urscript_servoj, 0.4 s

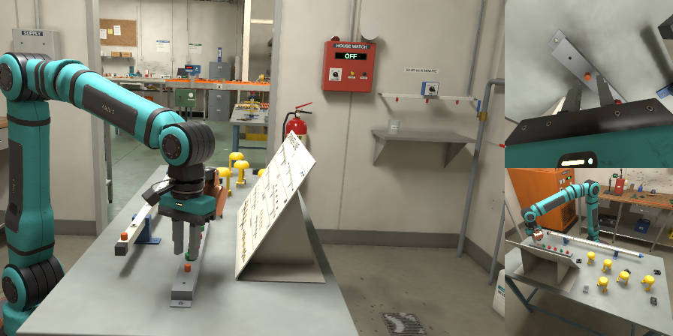R joints 24 1 104 0 75 -94, 611 -242 70, 0 0 -100, -94 34 0, 28. Camera 865 -1007 446, -16 96 -24, 98 17 4
servoj([0.4135, 0.0188, 1.8121, -0.0020, 1.3108, -1.6409])
rq_move(190)

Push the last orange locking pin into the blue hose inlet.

servoj([0.4129, 0.0234, 1.8159, 0.0015, 1.2983, -1.6417])
